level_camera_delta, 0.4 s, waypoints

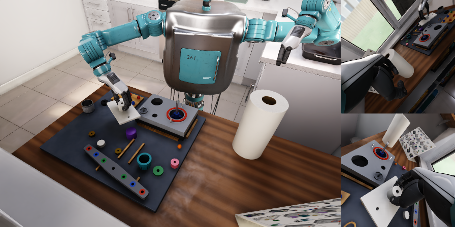R -181 518 602, -1 100 0, 78 0 -62, 24, tips 15 27 124, 24 67 125, 5 65 125. L 426 370 683, 0 100 0, 62 -1 79, 12, tips 17 -27 106, 18 -66 108, 7 -43 74. Base. Camera 650, 2 68 73, 100 -2 0

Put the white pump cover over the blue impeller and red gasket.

R606456505500557499485t502524492i498488497m500490496 L500500500500500500501t500500500i501500500m500500500 B500500500
